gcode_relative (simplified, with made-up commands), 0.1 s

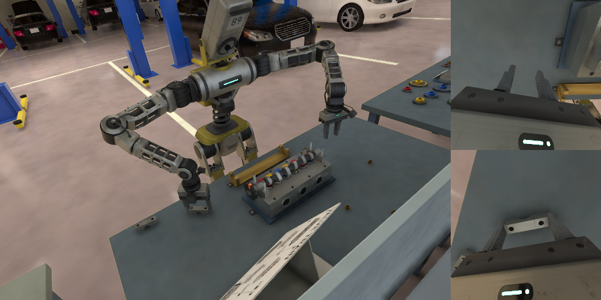R 323 -352 19, 0 0 -100, 66 75 0, 81. L 420 299 122, 0 0 -100, -24 -97 0, 43. Base. Camera 994 -536 758, -73 38 -57, 54 83 -14

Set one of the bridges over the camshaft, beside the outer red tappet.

T1 G91 G1 X-0.1 Y-0.1 Z5.7 A0.0 B0.0 C0.0 S70.9
